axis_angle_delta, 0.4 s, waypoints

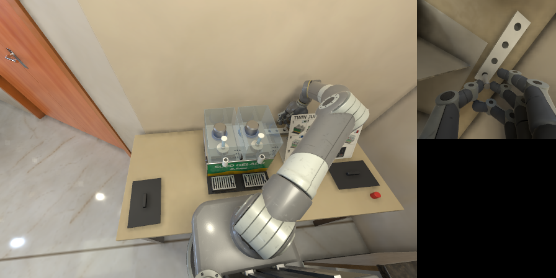R 622 -451 89, 5 2 -100, 89 45 5, 11, tips 0 -17 176, 30 31 178, 0 17 177, -30 -16 152. Base. Camera 11 146 921, 56 -8 -82, -15 -99 0

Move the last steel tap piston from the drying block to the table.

position: 0.0 -0.2 15.2; rotation: 0.58 0.40 -0.72 0.1; gripper: 0.0; thumb: 0.0 1.0 -0.4; index: 0.0 0.0 0.0; middle: 0.0 -1.1 -0.4; ring: 0.0 0.0 0.0
base: 0.0 0.0 0.0
